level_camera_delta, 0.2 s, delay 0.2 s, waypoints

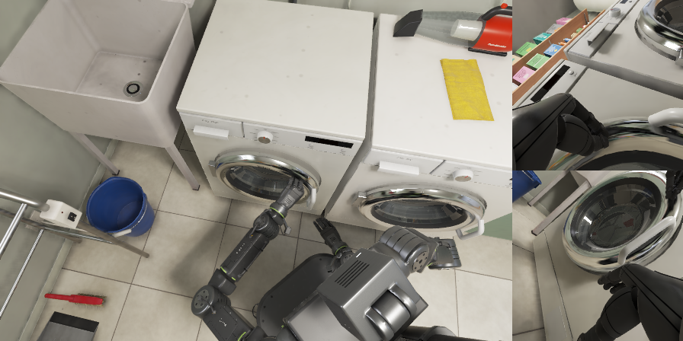R 240 1298 305, -10 89 45, -50 -43 75, 81, tips 13 -10 103, 18 89 104, 3 90 105, -10 89 102, -23 86 87. L 125 1029 415, 29 50 82, -61 76 -24, 0, tips 12 -34 105, 18 -42 105, 4 -39 104, -9 -37 100, -23 -44 92. Camera 1579, -3 91 42, 100 3 0

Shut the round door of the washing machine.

R500500500t500500500i500500500m500500500r500500500l500502500 L503502517499500500501t501495498i500503499m500498501r499495503l500500500
